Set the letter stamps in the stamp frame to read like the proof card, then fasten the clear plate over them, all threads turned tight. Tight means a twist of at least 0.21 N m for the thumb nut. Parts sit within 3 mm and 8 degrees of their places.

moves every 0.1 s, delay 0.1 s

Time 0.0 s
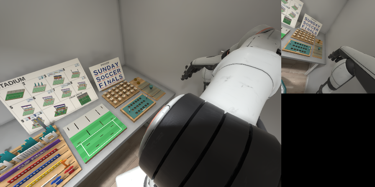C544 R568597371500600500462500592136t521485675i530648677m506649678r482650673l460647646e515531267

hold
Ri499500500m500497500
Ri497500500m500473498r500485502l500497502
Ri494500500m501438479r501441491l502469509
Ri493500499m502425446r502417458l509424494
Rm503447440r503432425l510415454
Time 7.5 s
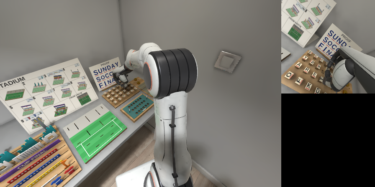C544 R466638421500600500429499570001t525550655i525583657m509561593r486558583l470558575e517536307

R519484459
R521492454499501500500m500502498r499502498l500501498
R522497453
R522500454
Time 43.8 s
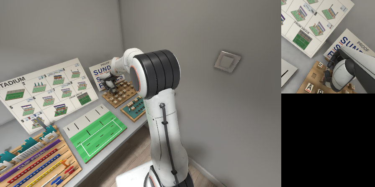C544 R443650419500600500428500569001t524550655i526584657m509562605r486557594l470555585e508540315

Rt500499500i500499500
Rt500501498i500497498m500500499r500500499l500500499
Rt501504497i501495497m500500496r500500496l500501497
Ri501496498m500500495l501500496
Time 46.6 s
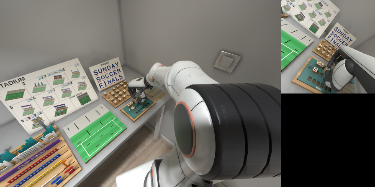C544 R494640386500600500431500572002t524550655i526583657m509564589r485561580l469559572e524530273

R504511494
R502511497
R501509499
R501506500
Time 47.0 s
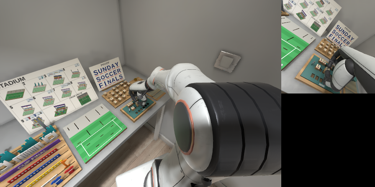C544 R495645384499600499431500572002t524550655i526583657m509564589r485561580l469559572e524530274

R501504500
R500503500
R500502500
hold
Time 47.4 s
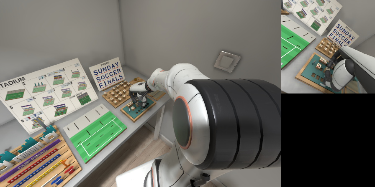C544 R495647385500600499431500572002t524550655i526583657m509564589r485561580l469559572e524530276

hold
hold
R500502500
R500505500
R501506500
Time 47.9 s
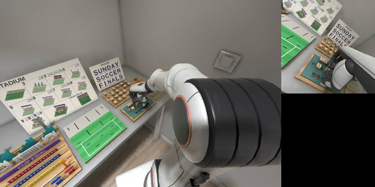C544 R495648385500600500431500572002t524550655i526583657m509564589r485561580l469559572e524530276

R501504501t501505498i501495498
Rt500502499i500498499
Rt500499500i500501500
Rt500498500i500502500
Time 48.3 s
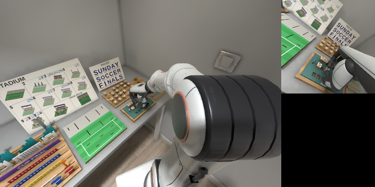C544 R495649385500600499431500572003t525549655i526583657m509564589r485561580l469559572e524530277

Rt500498500
Ri500502500m500499505r500498503l501498503
R500498500m500499508r501496505l500498505
R500490500m500500508r501496506l501496505
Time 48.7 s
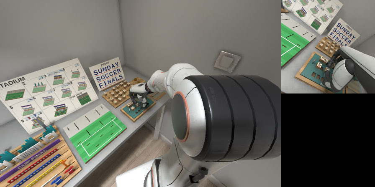C544 R495649385500600500431500572005t525548655i526585657m509563594r486559583l469558575e524530277

R499482501m500500508r500499508l501498507
R490478509m500499507r500500506l501500505
R479478520500499499500m500498506r500501505l501500505
R471486528m499500503r500500503
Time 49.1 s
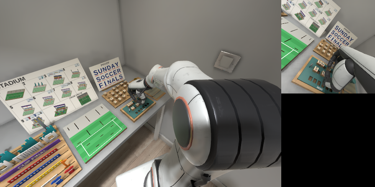C544 R492641388500600500431500572005t525547655i526586657m509562603r486557591l470556582e524530276

R467493532500499500500m499500502r500500503l500500502
R465499533500499501500l500500501
R464500533501499501500
R466504532501499501500
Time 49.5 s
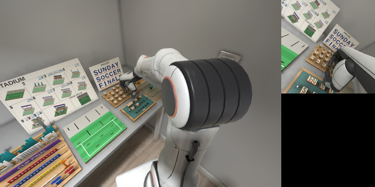C544 R476639403501600498429502571005t525547655i526586657m508562605r486557594l470555584e521531292

R468507529501499501500
R477511521501499501500
R488512511
R496507504
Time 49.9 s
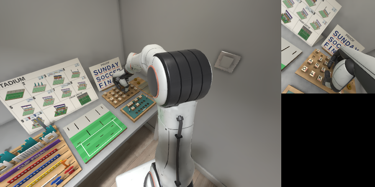C544 R466643413501600498428502570005t525547655i526586657m508562605r486557594l470555584e517535304

R500502500
hold
hold
R499505497501500501500
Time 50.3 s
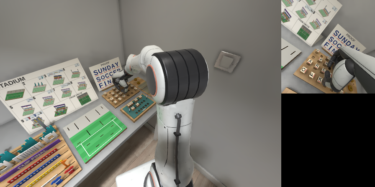C544 R465644413500600499428501570005t525547655i526586657m508562605r486557594l470555584e517535304

R497510495
R497512495501500500500
R498510497
R500508499
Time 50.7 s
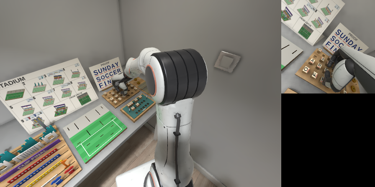C544 R464648412500600500428500570005t525547655i526586657m508562605r486557594l470555584e517535305

R501504500
R501502499
Ri499500500
hold
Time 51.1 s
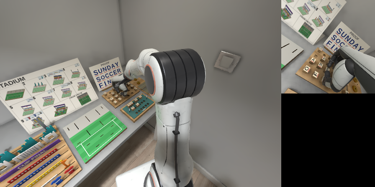C544 R464650412500600500428500570005t525547655i526586657m508562605r486557594l470555584e516535306

Ri499500500
Rt500505500i501495500
hold
Rt500505500i501495500
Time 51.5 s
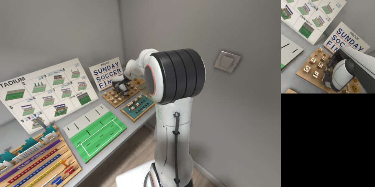C544 R464650412500600500428500570001t525550655i526583657m508562605r486557594l470555584e516535306

Rt500501498i500499499
Rt500503498i500497498m500500498r500500498l500500498
Rt500505497i500495497m501500495r500500496l501501496
R501499500t501506497r500500496
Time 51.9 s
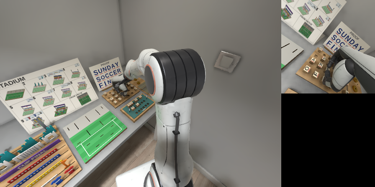C544 R464650412500600500428500570001t524549655i526583656m509562603r486557592l470556582e516535306

R501497500t501507497i501494498m500500495r500500496l501501496
R500491499m500500495r500500496l501501497
R500482499r499500496l501501497
R506473497i501494497m500500496r499501496l500501497
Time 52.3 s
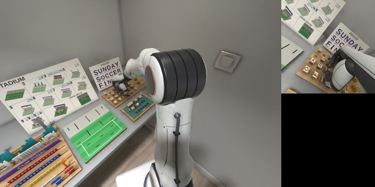C544 R464647412500600500428500570001t525550655i526583657m509562597r486557587l470557578e517535304

R516465493m500500496r500501496l500501497
R528467487500501500500
R539477481m500501496r500501496l500501497
R545489478499501500500
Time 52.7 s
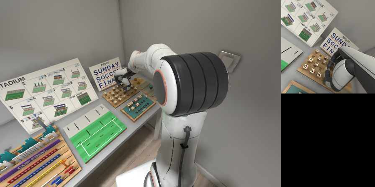C544 R475634407500600501429499570001t525549655i526583657m509562592r486558582l470558574e521531292

R547496477499501500500
R547502476m500501498r499502499l500501499
R546507477499501499500
R537513482
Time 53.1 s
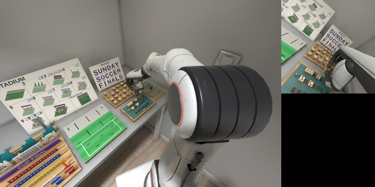C544 R495634397499600502430498572002t525549655i526583657m509564589r486560580l469560572e524530281

R522517489
R510515495
R504508498
R501501499499501499500
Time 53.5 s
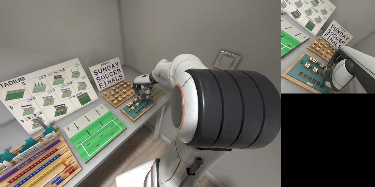C544 R501640394500600501430499572002t525549655i526583657m509564589r486560580l469560572e525530281

hold
R500500500500500500500
hold
hold
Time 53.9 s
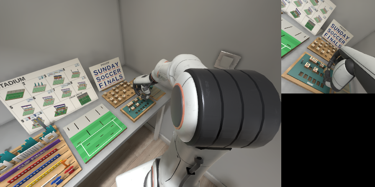C544 R501640394500600500431500572002t525549655i526583657m509564589r486560580l469560572e525530281

R503503497
R505507494
R504510495
R502511497
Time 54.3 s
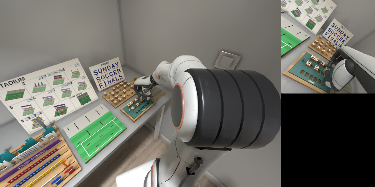C544 R502643393500600500431500572002t525549655i526583657m509564589r486560580l469560572e525530281

R500509499
R500506499
R500505499
R500504499
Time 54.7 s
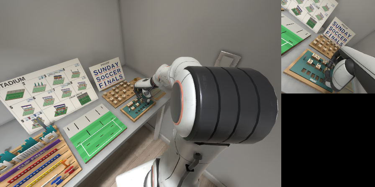C544 R502646392500600500431500572002t525549655i526583657m509564589r486560580l469560572e525530283

hold
R500500500
hold
hold
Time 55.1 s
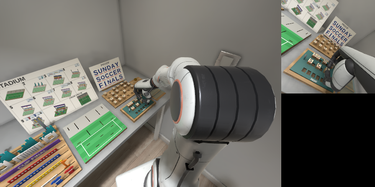C544 R502647392500600500431500572002t525549655i526583657m509564589r486560580l469560572e525530283

R501502500
R501505500
R501505500
R501503500t501505498i501495498r500501499
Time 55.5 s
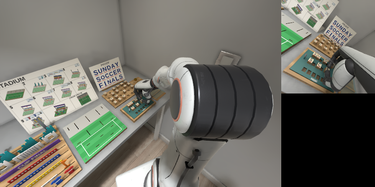C544 R502648392500600500431500572002t525549655i526583657m509564589r486560580l469560572e525530284

Rt500502499i500498499
Rt500499500i500501500r500499500
R500500500t500498500i500502500r500499500
Rt500497500i500503500
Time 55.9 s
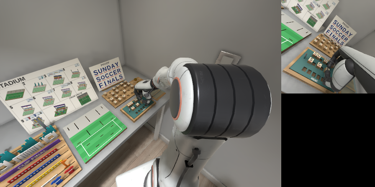C544 R502649393500600500431500572004t525549655i526583657m509564589r486560580l469560572e525530284

Rt500499500m500499505r500499502l501498503
R500498500m500499508r500499505l500498505
R500489500m500499508r500499505l501497508
R498480501m500500509r500499509l500499505
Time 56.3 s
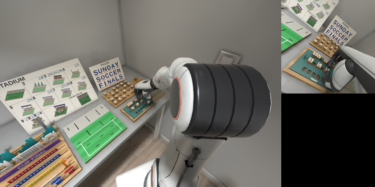C544 R502648393500600500431500572005t525547655i526586657m509563595r486559584l469558576e525530285

R484477505m500500508r500499507l500501504
R467480509500499500500m500500503r500499506l501500502
R456487514m499500503r500500503l501500502
R452494515500499500500r500500502
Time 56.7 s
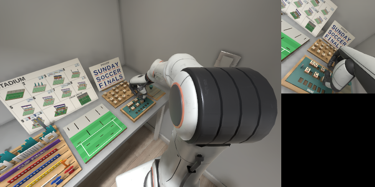C544 R490639397500600500430500572005t525548655i526586657m509562603r486557592l469557582e524530284

R451498515500499500500l500499502
R450500515500499501500m500500501
R451503515501499501500
R455506514501499501500l501499501
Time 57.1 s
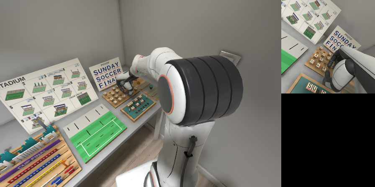C544 R471639402501600499429502571005t525548655i526586657m509562605r486557593l469556584e521531291

R467510510
R481512506501499502500
R493508502
R499502500
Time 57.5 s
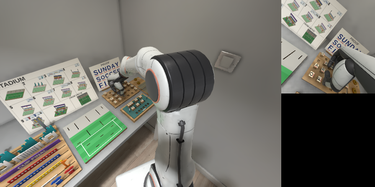C544 R459644406501600499428501569005t525548655i526586657m509562605r486557594l470555585e517533300

hold
hold
hold
hold
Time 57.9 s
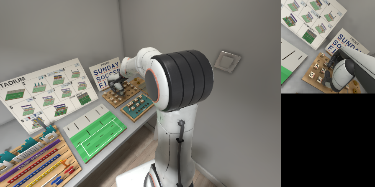C544 R459644406500600500428500569005t525548655i526586657m509562605r486557594l470555585e517533300

R498505497
R496510496
R497512496
R499511497
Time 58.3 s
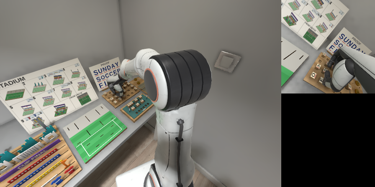C544 R457648405500600500428500569005t525548655i526586657m509562605r486557594l470555585e516534301

R500508498
R501504499
R501501500
hold
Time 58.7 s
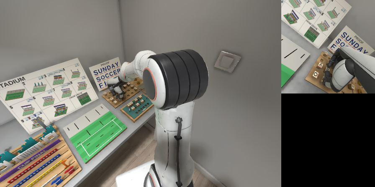C544 R457650405500600500428500569005t525548655i526586657m509562605r486557594l470555585e516534302

Ri499500500
Rt500503500i500497500
Rt500505500i500495500
hold
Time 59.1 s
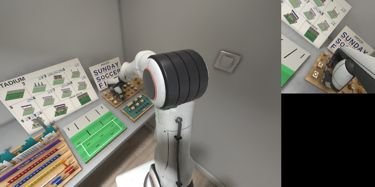C544 R457650405500600500428500569002t525549655i526584657m509562605r486557594l470555585e516534302

Rt500500499i500499500
Rt500502498i500498499m500500499r500500499l500500499
Rt501505497i501496497m500500496r500500496l501501497
Rt501506497i501495497m500500495l501501496
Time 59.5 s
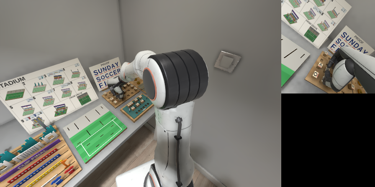C544 R457650405500600500428500569001t524549655i526583657m509562603r486557592l470556583e516534302

R500498499m500500495r500500496l501501496
R500495499t501507497i501494498m500500496r500500496l501501496
R501488500m500500496r500500496
R503479500m500500496r500501496l500501497
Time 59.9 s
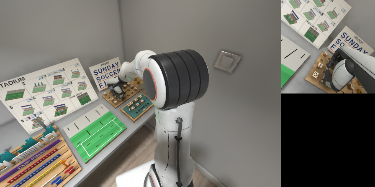C544 R457648405500600500428500569001t525550655i526583657m509562597r486557587l470557578e516534301

R511470498500501500500m500500496r500501496l500501497
R522466496m500500496r499501496l500501497
R534472494m500500496r499501496l500501497
R543483493500501499500
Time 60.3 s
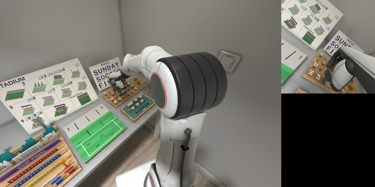C544 R466635404499600501429499570001t525550655i526583657m509562592r486558582l470558574e520531292

R548492492m500502497r500502498l500501498
R549496492
R550500492499501500500
R549503492r499502499
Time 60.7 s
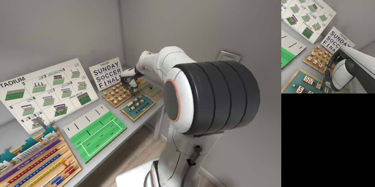C544 R484633401500600501430499571002t525550655i526583657m509564589r486560580l469559572e523530286

R548506492
R544510493499501499500
R531514495
R516516497
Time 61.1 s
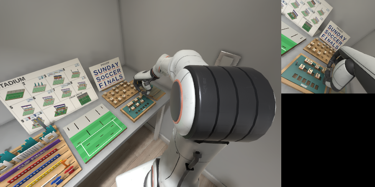C544 R504637398499600501431499572002t525550655i526583657m509564589r485561579l469560572e525530283

R506511498
hold
hold
hold
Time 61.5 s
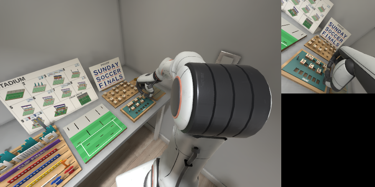C544 R506640398500600500431500572002t525550655i526583657m509564589r485561579l469560572e525530285

R500503497
R500507495
R500511496
R500511498
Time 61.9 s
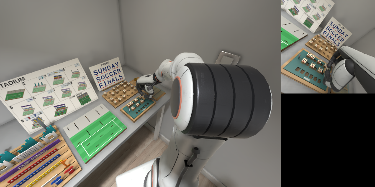C544 R506643397500600500431500572002t525550655i526583657m509564589r485561579l469560572e525530285

R501509499
R501506500
R500504500
R500503499
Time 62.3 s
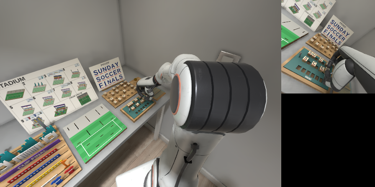C544 R506646396500600500431500572002t525550655i526583657m509564589r485561579l469560572e525530287

hold
hold
hold
R500503500
R500506500
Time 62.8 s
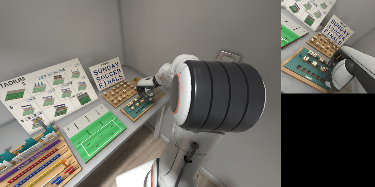C544 R506647396500600500431500572002t525550655i526583657m509564589r485561579l469560572e525530287

R501505500
R501503500t501505498i501495497
Rt500502499i500498499
R500500499t500499500i500501500
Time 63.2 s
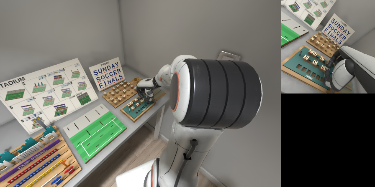C544 R506649397500600500431500572003t525549655i526583657m509564589r485561579l469560572e525531288

Rt500499500i500502500
Rt500498500i500503500
hold
R500498499
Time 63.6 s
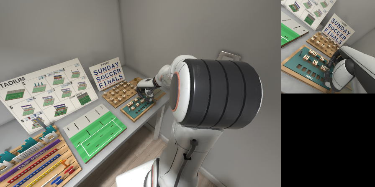C544 R506649396500600500431500572005t525548655i526585656m509564589r485561579l469560572e525531288

R500489500
R498479502m500499504r500499502l500499502
R487477514500499499500m500499508r501495505l501496504
R474482528i499500500m500499508r501499507l500498506
